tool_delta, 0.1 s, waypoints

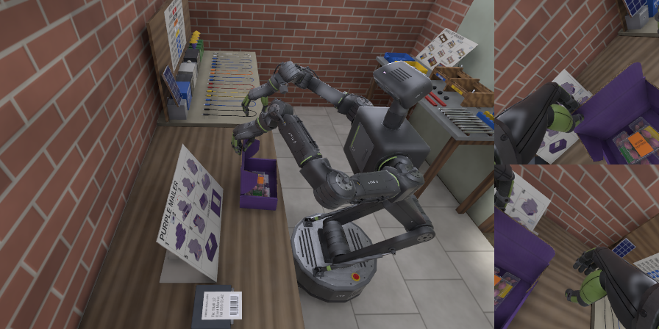R 56 611 979, -9 100 -1, -99 -9 4, 45, tips 15 17 124, 21 76 125, 4 77 125, -12 77 122, -28 79 109. L 7 626 759, -9 100 1, 98 9 -19, 0, tips 16 -39 124, 21 -52 126, 4 -51 124, -13 -49 122, -27 -49 109. Base. Camera 905, 3 68 73, 100 -4 0

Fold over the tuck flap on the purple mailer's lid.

R501500500499500500500t500499500i500500500m500500500l500499500 L501506501519500500500t504469484i498521490m500507496r502505497l500500500 B500500500
